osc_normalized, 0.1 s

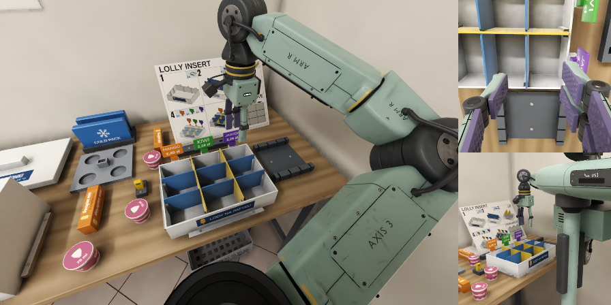R 633 -31 183, 0 1 -100, 94 34 0, 54. Base. Head -1 44. Camera 238 -1 476, 72 -1 -70, -2 -100 0

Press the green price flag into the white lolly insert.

[0.000, 0.000, 0.000, 0.000, 0.000, 0.000, 0.10, 0.000, 0.000, 0.000, 0.000, 0.000]
